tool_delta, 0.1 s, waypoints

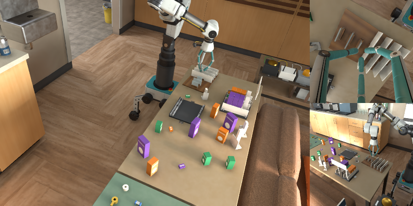R 387 878 1477, -1 100 0, 50 0 87, 20, tips 0 -16 199, 14 8 200, -14 8 200. Base. Camera 1781, 5 63 78, 100 -8 0

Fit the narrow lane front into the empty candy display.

R500501531500500501501t500500500i500500500m500500500 B500500500
